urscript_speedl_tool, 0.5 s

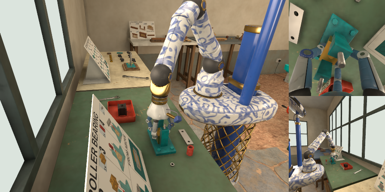R 64 466 568, 1 100 -2, -98 0 -21, 31, tips 0 -38 151, 12 11 142, -12 11 142. Base. Camera 508, 1 46 89, 100 -2 0

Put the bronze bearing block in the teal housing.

speedl(in_tool([0.000, 0.000, 0.001, 0.00, 0.00, 0.00]), a=5)
rq_move(148)
set_thumb([0.000, -0.086, 0.003])
set_index([0.020, 0.025, 0.001])
set_middle([-0.020, 0.027, 0.001])
set_base([0.000, 0.000, 0.000])
